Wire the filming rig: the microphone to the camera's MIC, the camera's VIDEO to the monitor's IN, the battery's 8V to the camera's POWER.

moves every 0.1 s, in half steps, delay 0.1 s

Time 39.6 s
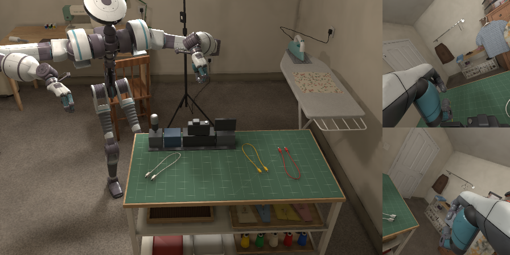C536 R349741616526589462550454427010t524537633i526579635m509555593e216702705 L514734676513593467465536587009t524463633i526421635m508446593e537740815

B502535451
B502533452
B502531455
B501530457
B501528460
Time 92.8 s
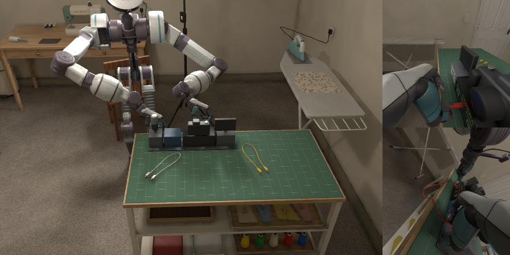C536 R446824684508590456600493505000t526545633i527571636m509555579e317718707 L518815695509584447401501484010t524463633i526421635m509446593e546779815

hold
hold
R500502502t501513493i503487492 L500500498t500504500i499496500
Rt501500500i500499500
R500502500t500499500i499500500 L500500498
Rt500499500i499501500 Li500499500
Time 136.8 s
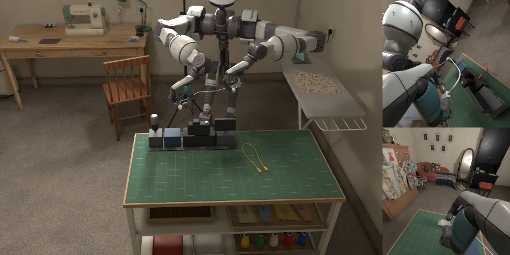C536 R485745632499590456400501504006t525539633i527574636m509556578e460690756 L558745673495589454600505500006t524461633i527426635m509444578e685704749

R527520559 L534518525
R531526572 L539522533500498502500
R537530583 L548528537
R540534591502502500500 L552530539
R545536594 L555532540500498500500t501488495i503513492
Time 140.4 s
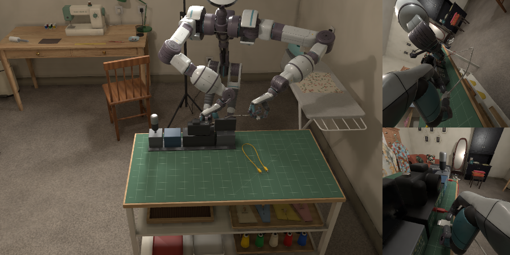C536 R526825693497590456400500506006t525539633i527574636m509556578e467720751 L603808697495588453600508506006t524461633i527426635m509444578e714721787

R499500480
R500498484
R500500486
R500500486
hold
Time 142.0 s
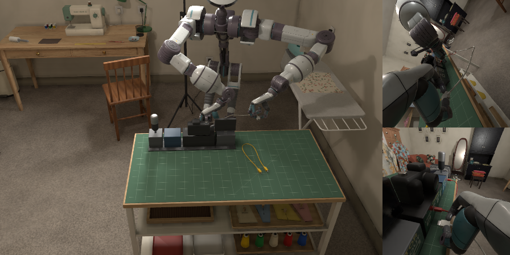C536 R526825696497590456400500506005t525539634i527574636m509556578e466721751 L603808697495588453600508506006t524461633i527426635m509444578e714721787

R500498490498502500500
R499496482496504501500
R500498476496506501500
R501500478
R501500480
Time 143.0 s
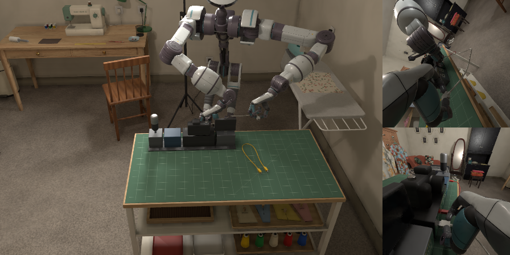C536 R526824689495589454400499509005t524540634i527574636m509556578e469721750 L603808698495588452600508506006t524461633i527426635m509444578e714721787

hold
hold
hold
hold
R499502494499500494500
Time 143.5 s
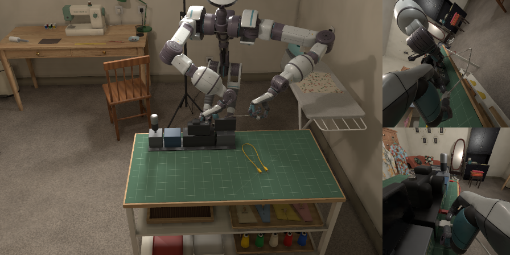C536 R526824689495589454400499509005t524540634i527574636m509556578e469721750 L603808698495588452600508506006t524461633i527426635m509444578e714721787

R499502492499502490500
R499502492498502488500
R499504492497500490500
R499504492497500496500
R500504490497500507500
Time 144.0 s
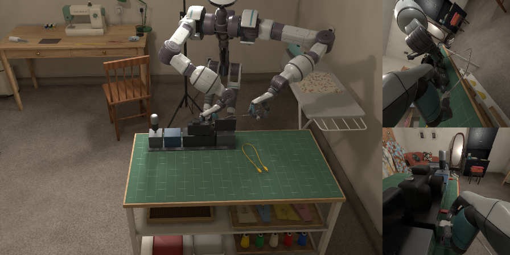C536 R526824689499588453401505511005t524540634i527573636m509556578e466722751 L603808698495588452600508505006t524461633i527426635m509444578e714721787

R500504490498500512500
R500504490496500515500
R498504488497496507500
R496502488500492498500
R498502486499502496500
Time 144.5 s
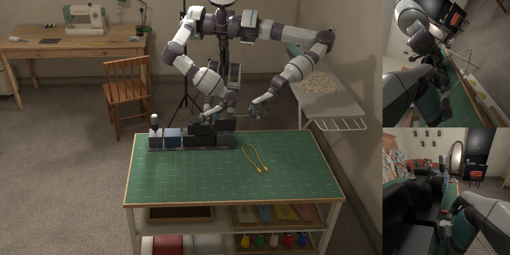C536 R526824688492587451401497511005t524540634i527573636m509556578e471722750 L603808698495588452600508506006t524461633i527426635m509444578e714721787

R502502484499512496500
R502504484500506498500
R497504482500494500500
hold
R496502488500498498500
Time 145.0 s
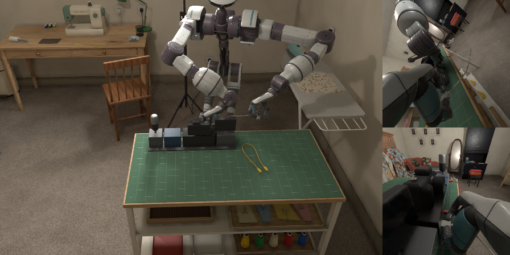C536 R526824687493587451401499512005t523540634i527573636m509556578e471723750 L603808698495588452600508505006t524461633i527426635m509444578e714721787

R498502488
hold
hold
R499504492
R497504496t507526485
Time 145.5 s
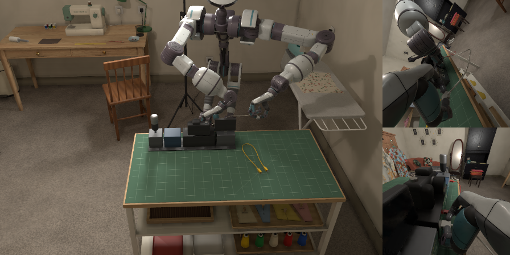C536 R526824687494587451401499511005t523540634i527573636m509556578e470722750 L603808698495588452600508505006t524461633i527426635m509444578e714721787

R498504500
R498502502
R498502502
R498502502
hold
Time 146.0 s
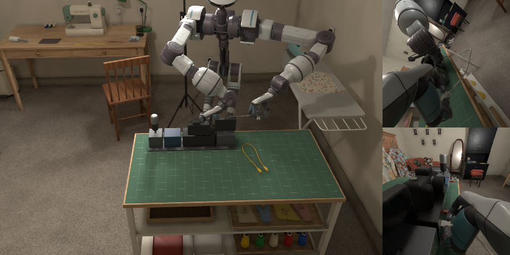C536 R526824687494587451401499511005t524540634i527573636m509556578e470722750 L603808697495588453600508506006t524461633i527426635m509444578e714721787

hold
hold
hold
Rt504522488i504480488 L500500498
R498502498t502509496i502492496
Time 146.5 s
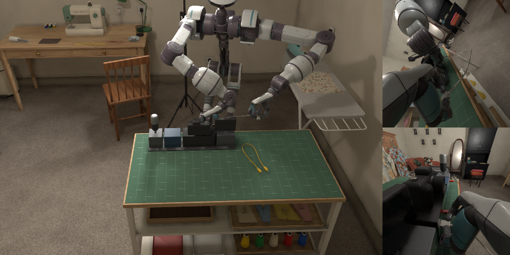C536 R526824687494587451401499511005t525539634i527573636m509556578e470722750 L603808697495588453600508506006t524461633i527426635m509444578e714721787

Rt500499500i499500500
Ri499501500 L500500498
Rt500499500
R498500500i500502500
R498494516t500498500i499504500 L498500500
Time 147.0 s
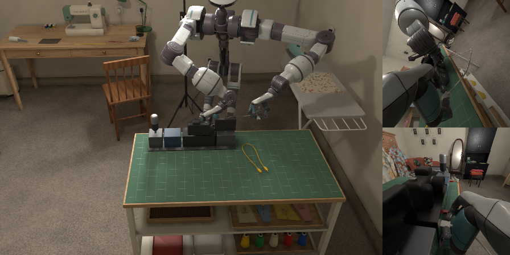C536 R526824687494587451401500511008t524537634i527574636m509556578e470722750 L603808697495588452600508506006t524461633i527426635m509444578e714721787

R497484537t500495499i499509499m500499504 L498500502
R496468551t500493499i499511499m500499507 L492498503
R494452554t500496499i500506499m500500507e477462506 L482498501498500500500
R492440540502502500500t499500500i500501500m500500508 L451498497e480502461
R489432522t500502500m500500507 L420500492
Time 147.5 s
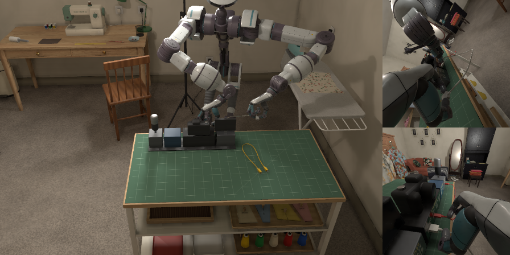C536 R525818696495587450401500511019t525531633i526585635m509555585e465718751 L601808697495588452600508505006t524461633i527426635m509444578e714721786

R485426506t500502500m500499505 L399498489t502488495
R482424503m500499503 L395500490
R482420503 L398498491t502486494i503514492
R484422502 L402496493t502484493i503516491
R488436504 L410498493498500502500t503481492i504518489
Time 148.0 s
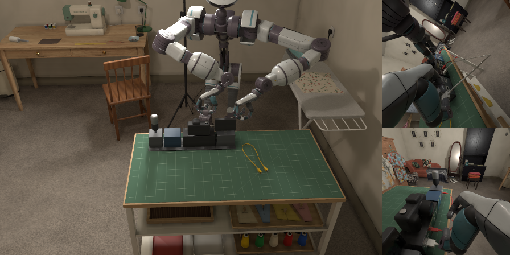C536 R522800699494587451401500512016t524533633i526583635m509554593e458705754 L578808695495588452600508505006t524461633i527426635m509444578e702726768

R490454501 L420498494t503479490i504521487e451520447
R496478501 L436500493t503481492i504518489e457516456
R500490498 L448496494e469508466
L465500497t502486494i502515492m500500499
L478498499t501489496i502512494
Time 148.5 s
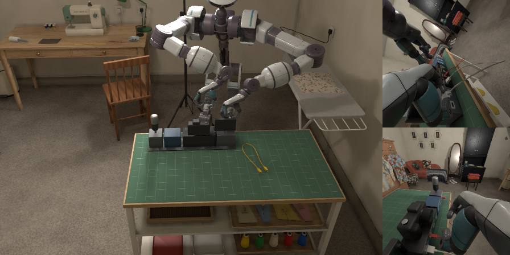C536 R520790700494587452401500512015t524533633i526583635m509554593e455699756 L558808693495588452599509506006t524461633i527426635m509444578e691731755

L488500500
Lm500500501
L500500500
hold
L500502500
L500514500
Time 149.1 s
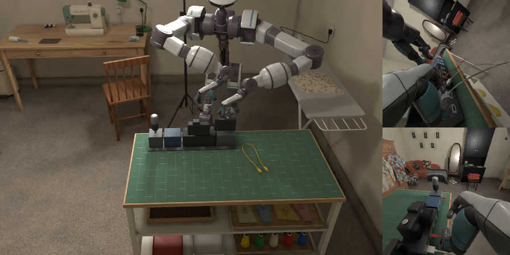C536 R520790699494587451401500512015t524533633i526583635m509554593e455699756 L555807693495587452599509505006t524461633i527426635m509444578e688731753

L500528498
L500544498500500498500
L499552496
L499552496500500498500
L501544492
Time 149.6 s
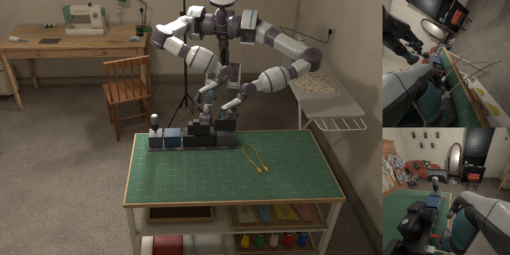C536 R520790699494587451401500512015t524533633i526583635m509554593e455699756 L555817693495587452600508505006t524461633i527426635m509444578e687736752

L500530484498500498500
L501520478
L500512476
L501508478
L501502480
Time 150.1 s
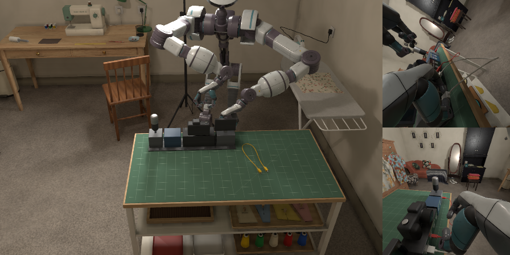C536 R520790699494587451401500512015t524533633i526583635m509554593e455699756 L556823688496587451600507505006t524461633i527426635m509444578e684739751

L500500484
L500498490
Lt502486494i503514492
Lt502483492i504516490
Lt502481491i504518489
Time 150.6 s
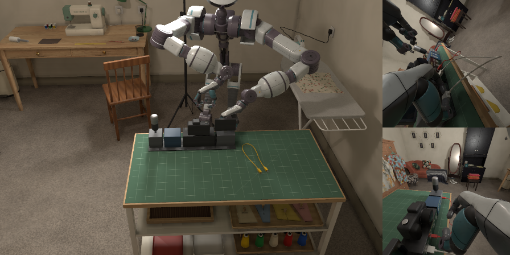C536 R520789700494587451401500512015t524533633i526583635m509554593e455699756 L556823685496587451600507505006t525461633i527427635m509444578e683738750

Lt502478490i502520487
Lt502476488i501522485
Lt503475487i505523485
hold
L499502496501500496500
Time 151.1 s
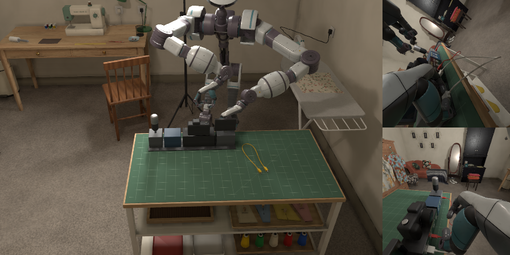C536 R520789700494587451401500512015t524533633i526583635m509554593e455699756 L556823685496587451600507505006t525461633i527427635m509444578e683738750

L499502494500500490500e485486484
L499500494500500488500
L499500494500500490500
L501502494500500498500
L503500491499500508500
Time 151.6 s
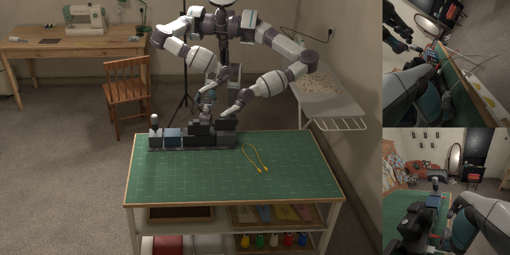C536 R520789700494587451401500512015t524533633i526583635m509554593e455699756 L555823685502587451600501505006t526461633i527427635m509444578e681736747

L503500491498500514500
L503502491498498516500
L500502490499496506500
L500502488501494496500
L500502484501502492500
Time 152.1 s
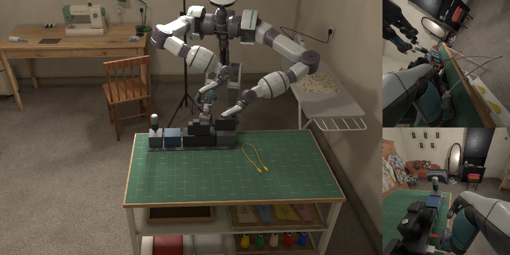C536 R520789700494587451401500512015t524533633i526583635m509554593e455699756 L555823685496587451599508507006t526461633i527427635m509444578e683739750

L504502483499512496500
L503502481500506500500
L501502480500494502500
hold
L501502480500500500500
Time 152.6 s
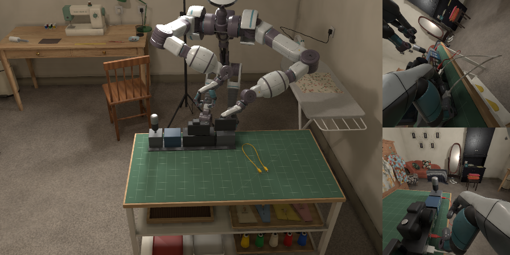C536 R520789700494587451401500512015t524533633i526583635m509554593e455699756 L556823684498587451600506506006t527461633i527427635m509444578e682737748

hold
hold
L502504484
hold
hold
L500504484498496500500
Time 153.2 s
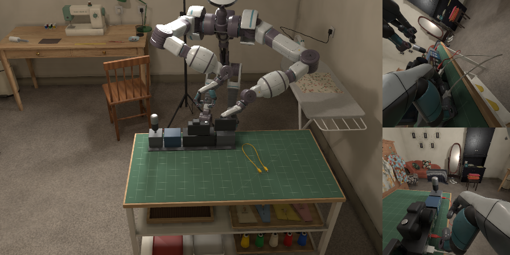C536 R520789700494587451401500512015t524533633i526583635m509554593e455699756 L556823684498587451600505505006t527461633i527427635m509444578e682737748

L500504484496492501500
L502504484490498501500
L504506485488506500500
L504504485492514499500
L506504483502516500500
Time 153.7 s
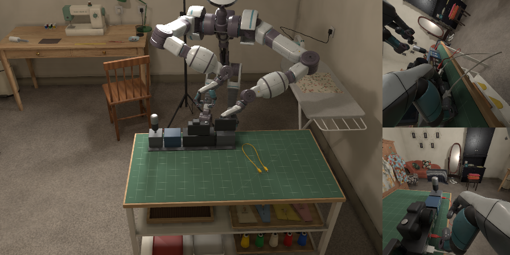C536 R520789700494587451401500512015t524533633i526583635m509554593e455699756 L556823684498584445600505504006t528461633i527427635m509444578e683740750

L504502483510512500500
L503500481516504502500
L501500482516494502500
L499500482510486500500
L498504486500484500500
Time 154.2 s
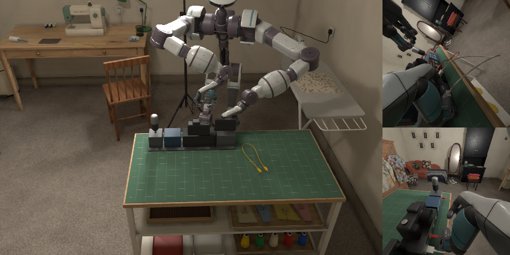C536 R520789700494587451401500512015t524533633i526583635m509554593e455699756 L556823683495588454600506501006t528461633i527427635m509444578e681732747

L498504488492486499500e501526506
L500504488492498501500
L502504488496508501500
hold
hold
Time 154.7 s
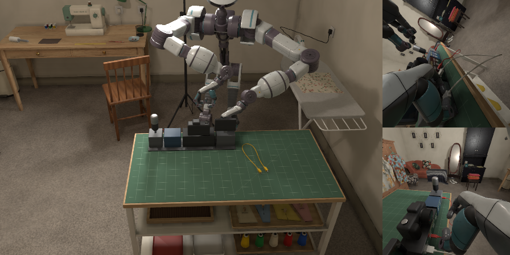C536 R520789700494587451401500512015t524533633i526583635m509554593e455699756 L556823683496586449600506503006t527461633i527427635m509444578e682736748

hold
hold
hold
L500502490499500494500
L500502488499502490500
L500502488500502486500
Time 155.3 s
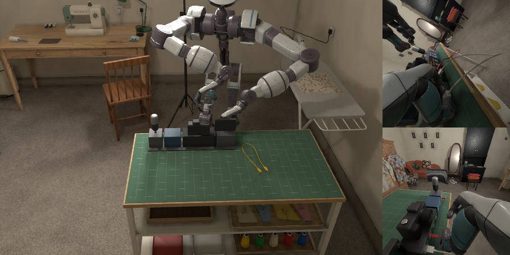C536 R520789700494587451401500512015t524533633i526583635m509554593e455699756 L556823683498586449600503502006t527461633i527427635m509444578e681735747

L500502490500500488500
L500502490501498496500
L502502490501498508500
L504502489502498516500
L504502489500498516500
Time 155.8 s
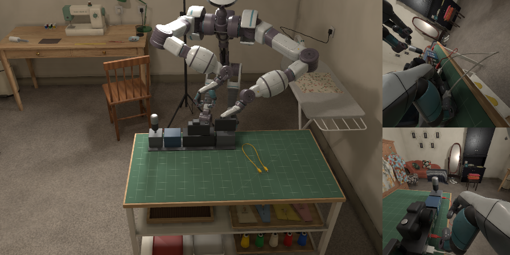C536 R520789700494587451401500512015t524533633i526583635m509554593e455699756 L556823683499586448600501501006t527461633i527427635m509444578e680734746

hold
L502502490502498500500
L500502488502492498500
L500502486500486500500
L500502488494492501500
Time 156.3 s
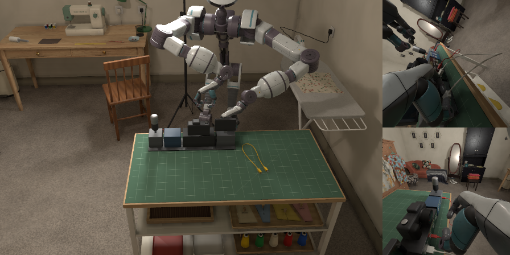C536 R520789700494587451401500512015t524533633i526583635m509554593e455699756 L556823683497585448600506504006t527461633i527427635m509444578e682736748

L502504488490502500500
L504504487496512499500
L506502485504516499500
L504500483514512500500
L504500483520502499500
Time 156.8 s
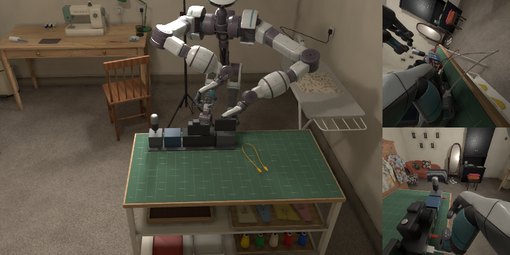C536 R520789700494587451401500512015t524533633i526583635m509554593e455699756 L556823682493584445600506496006t528461633i527427635m509444578e683736748

L502500484518492499500
L502500484510484500500
L500502484502480500500
L500502486494482499500
L500502488494494499500
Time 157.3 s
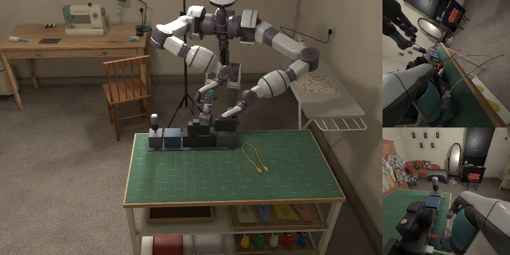C536 R520789700494587451401500512015t524533633i526583635m509554593e455699756 L556823682497587451600505504006t526461634i527427636m508444578e681733746

L502502488498506500500e497484494
hold
L502502488502502500500
hold
hold
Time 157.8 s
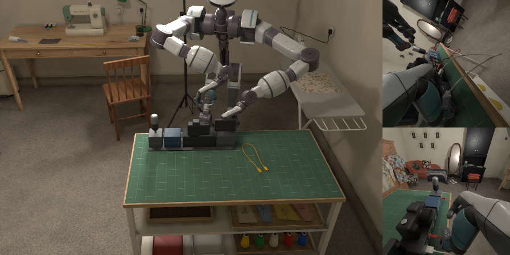C536 R520789700494587451401500512015t524533633i526583635m509554593e455699756 L556823682496585448600505501006t527461633i527427635m509444578e681733747

L501502494
L502500498
L502502502
L501500504
L501500506
L501500504
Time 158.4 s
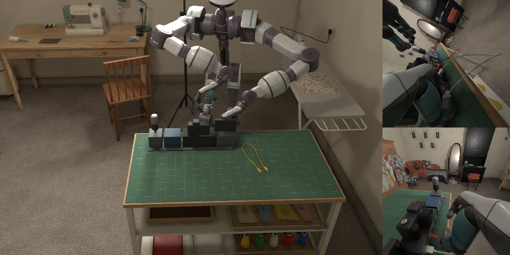C536 R520790699494587451401500512015t524533633i526583635m509554593e455699756 L556823682496585448600505502006t526461633i527427635m509444578e682734747

hold
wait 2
Lt503477488i505522486
R500500498t500503500i500496500 L500500502t501489495i502511495
Rt500502499i500497499 Lt500501500i500501500
Rt501510496i502491496m500500497 Li500499500
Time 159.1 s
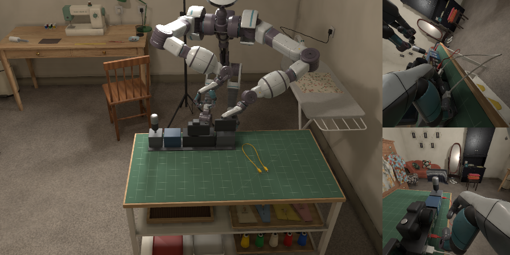C536 R520790699494587451401500512013t524534633i526581635m509554593e455699756 L556823682496586449600505502006t525461633i527426636m509444578e682734747

Rt500501500i500499500m499500500 L500500500t500501500
R500496500t500501500i500498500 L500498502t500501500i500499500
R500484498500498500500t500506498i501493498m500500498 L499490520t501502500i500498500
R498470498t500499501i500501501m500500501e507456505 L500478538t501503499i500497499
R496452499500496500500i499504502e506430511 L500458551500498502500
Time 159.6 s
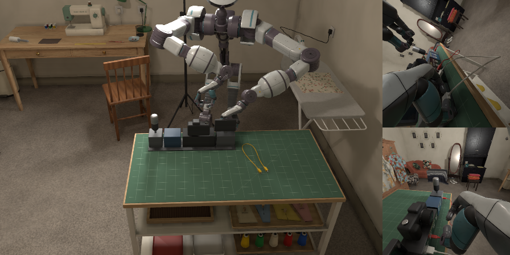C536 R520788699494587451401500511002t525542631i527573633m508554591e455698756 L556822685496586449600505502010t525464634i526424636m509444578e682734748

R495436495500496500500e502426516 L501438546500496502500t499500500i499497500m500501506
R493428491500494500500e487444520 L498416529500490500500t499498500m500502509
R487432484e483458519 L497404507500486500500i500499500m500502509
R477444471502494500500 L493400481500484500500t499498500m500500507
R471456456502494500500 L496408460502482500500m500500505
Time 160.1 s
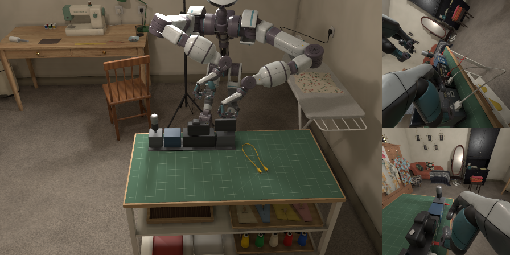C536 R518772696496587451400500507009t524537633i526579635m508554593e454683760 L556803692499586448599506509010t524464633i526420636m509446588e688729752

R466464447500494500500 L496424432502482502500e481468479
R463472441498496500500 L495444416500482502500m500500502e471472472
R464480447498496500500 L495462414498486500500
R469486456500496500500 L497472424498488500500
R477488467500496500500 L497480442500490500500
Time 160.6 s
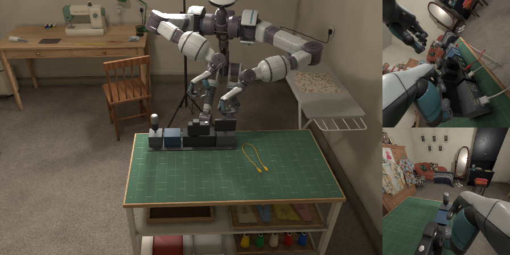C536 R509765683499587452400500503009t524537633i526579635m508554593e449679764 L555787674506586449597507523009t524463633i526420635m509446592e683722747

R485490478 L500484460
R492494489 L499492480498496500500
R497496496 L501496492498498500500
hold
hold
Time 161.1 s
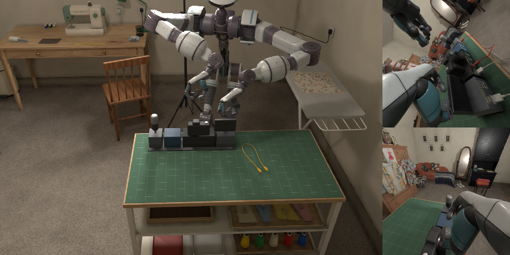C536 R506763679499588452400500501009t524537633i526579635m508554593e447679765 L555785667508586450596507528009t524463633i526420635m509446593e679722744

hold
B503503501
B508509503
B513517506
B518524508
B523529510
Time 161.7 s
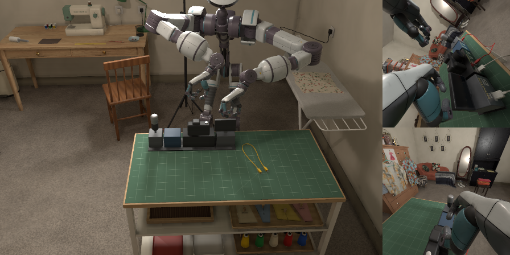C536 R509762676500587451400500501009t524537633i526579635m508554593e450679761 L558784664509586449596507528009t524463633i526420635m509446593e683722741

B527533511
B529536512
B529537512
B529536512
B527534512
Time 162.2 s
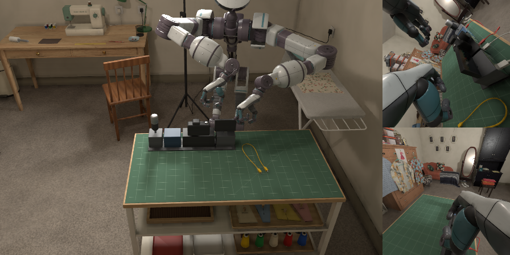C536 R531763657502587452400500497009t524537633i526579635m508554593e468679740 L580785647510586450594507532009t524463633i526420635m509446593e701722729

B525531511
B521527509
B517521507
B511514505
B506507503
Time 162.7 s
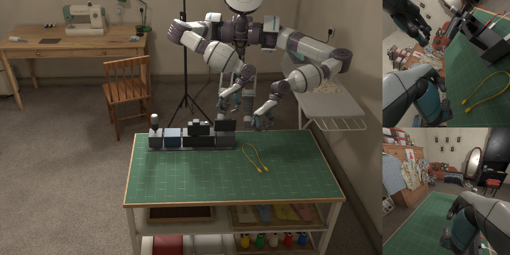C536 R549763641503588452400500493009t524537633i526579635m508554593e484679721 L598785633512586450593507535009t524463633i526420635m509446593e717722719

hold
hold
hold
hold
hold
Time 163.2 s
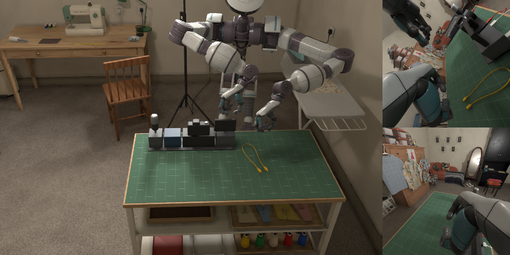C536 R552763639503587452400500493009t524537633i526579635m508554593e486679719 L601784631512586450593507536009t524463633i526420635m509446593e719722718

hold
hold
hold
R485500484500498500500 L499500480
R471500466 L501500455
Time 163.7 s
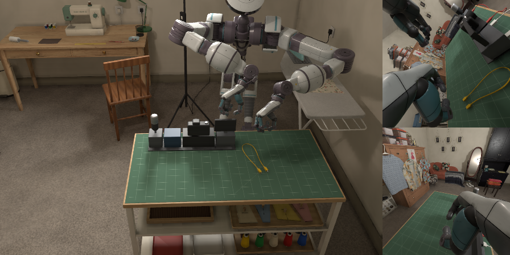C536 R552763639503587452400500493009t524537633i526579635m508554593e486679719 L602785631512586450593507536009t524463633i526420635m509446593e719722718

R453502446500496500500 L502502431500498500500
R446504437 L501510423
R437510429500494500500 L501532427e468506473
R439522428500492500500 L501556439500498500500e468520476
R451552445498492498500 L502584459e473536482
